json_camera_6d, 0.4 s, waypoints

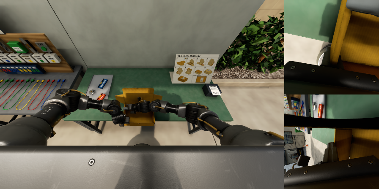R -142 116 784, -81 15 57, 59 22 77, 0. L -150 231 800, 0 40 92, 100 0 0, 9. Base. Head 0 56. Camera 811, 0 -56 -83
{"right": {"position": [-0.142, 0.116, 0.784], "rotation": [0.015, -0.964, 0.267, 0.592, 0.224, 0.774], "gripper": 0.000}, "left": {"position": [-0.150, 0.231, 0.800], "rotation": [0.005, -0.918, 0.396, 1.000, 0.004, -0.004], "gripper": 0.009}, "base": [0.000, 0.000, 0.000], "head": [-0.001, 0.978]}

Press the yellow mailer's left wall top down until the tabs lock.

{"right": {"position": [-0.142, 0.122, 0.793], "rotation": [0.011, -0.963, 0.271, 0.609, 0.221, 0.762], "gripper": 0.000}, "left": {"position": [-0.149, 0.231, 0.799], "rotation": [0.006, -0.915, 0.403, 1.000, 0.005, -0.003], "gripper": 0.013}, "base": [0.000, 0.000, 0.000], "head": [-0.001, 0.978]}
